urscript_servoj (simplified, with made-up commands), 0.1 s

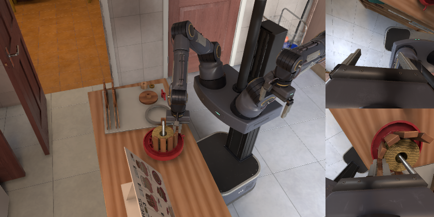R joints -31 56 6 85 -27 56 -4, 450 73 139, -1 -1 -100, 84 -54 0, 14. L joints -4 -33 -10 110 -25 100 -9, 180 360 404, 0 0 -100, 0 -100 0, 110. Torso joints 531. Base. Camera 1014 874 1233, -37 -62 -69, -85 52 0
right: servoj([-0.5433, 0.9727, 0.1116, 1.4782, -0.4699, 0.9720, -0.0636])
right: rq_move(223)
left: servoj([-0.0645, -0.5811, -0.1675, 1.9267, -0.4430, 1.7387, -0.1655])
left: rq_move(0)
set_torso([0.531])
set_base([0.000, 0.000, 0.0000])

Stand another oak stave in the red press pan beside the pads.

right: servoj([-0.5434, 0.9718, 0.1116, 1.4793, -0.4701, 0.9702, -0.0634])
right: rq_move(207)
